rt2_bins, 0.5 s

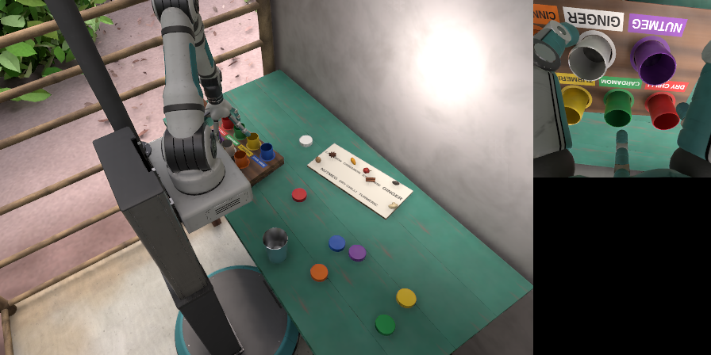R 282 401 120, 0 0 -100, 63 78 0, 147, tips 0 -79 147, 113 -37 129, 49 67 147, -49 67 147, -113 -37 129. Base. Camera -66 -694 1123, 28 59 -76, 86 -51 -9

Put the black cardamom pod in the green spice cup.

0 178 65 128 128 129 128 69 128 134 128 128 128 128 120 117 128 136 116 128 128 128 128 128 128 128
